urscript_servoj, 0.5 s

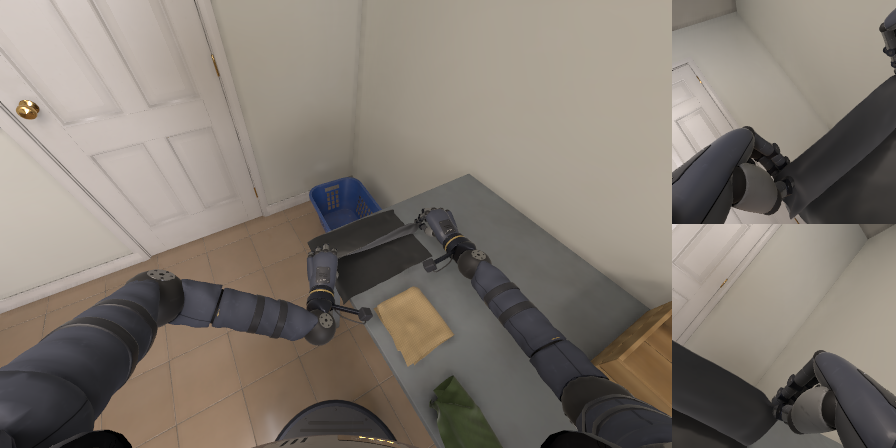R joints 15 32 -26 77 -53 3 89, 654 -256 94, 65 20 -73, 70 21 68, 0, tips 13 40 125, 20 49 125, 4 50 126, -13 47 122, -28 49 109. L joints 51 17 -112 90 -37 -87 118, 532 15 80, 72 -2 -69, -69 2 -72, 0, tips 16 -44 122, 22 -56 125, 4 -55 124, -13 -51 122, -28 -53 109. Torso joints 805. Base. Head 0 50. Camera 127 0 712, 64 0 -77, 0 -100 0
servoj([0.2689, 0.5652, -0.4595, 1.3409, -0.9325, 0.0455, 1.5534]) # right
rq_move(255) # right
set_thumb([0.013, 0.040, 0.125]) # right
set_index([0.020, 0.049, 0.125]) # right
set_middle([0.004, 0.050, 0.126]) # right
set_ring([-0.013, 0.047, 0.122]) # right
set_little([-0.028, 0.049, 0.109]) # right
servoj([0.8837, 0.3004, -1.9562, 1.5692, -0.6480, -1.5142, 2.0531]) # left
rq_move(255) # left
set_thumb([0.016, -0.044, 0.122]) # left
set_index([0.022, -0.056, 0.125]) # left
set_middle([0.004, -0.055, 0.124]) # left
set_ring([-0.013, -0.051, 0.122]) # left
set_little([-0.028, -0.053, 0.109]) # left
set_torso([0.805])
set_base([0.000, 0.000, 0.0000])
set_head([0.0011, 0.8728])

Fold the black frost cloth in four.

servoj([0.1101, 0.3728, -0.1206, 1.2977, -1.0326, 0.2804, 1.3742]) # right
rq_move(254) # right
set_thumb([0.017, 0.059, 0.118]) # right
set_index([0.020, 0.039, 0.121]) # right
set_middle([0.005, 0.044, 0.123]) # right
set_little([-0.027, 0.050, 0.109]) # right
servoj([0.8066, 0.2276, -2.0085, 1.4654, -0.7266, -1.5787, 2.1174]) # left
set_thumb([0.017, -0.053, 0.118]) # left
set_index([0.020, -0.048, 0.122]) # left
set_middle([0.004, -0.053, 0.123]) # left
